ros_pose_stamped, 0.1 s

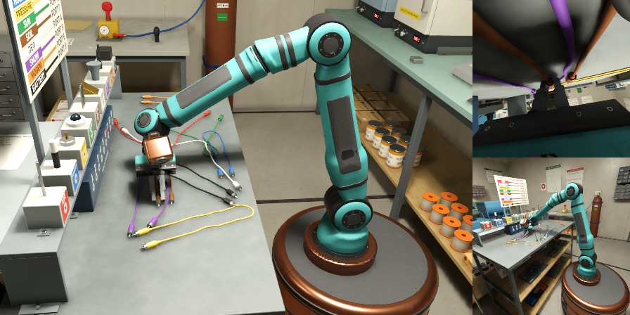R 686 166 816, -9 80 -59, -99 -11 0, 13. Base. Camera 594 1147 1521, -10 -86 -51, -99 10 4
pose: {position: {x: 0.6862, y: 0.1662, z: 0.8159}, orientation: {x: -0.664, y: 0.594, z: 0.339, w: 0.302}}
gripper: {position: 0.0135}
base: {forward: 0.0000, left: 0.0000, turn_left: 0.000}

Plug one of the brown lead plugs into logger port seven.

pose: {position: {x: 0.6913, y: 0.1468, z: 0.8504}, orientation: {x: -0.631, y: 0.628, z: 0.323, w: 0.319}}
gripper: {position: 0.0005}
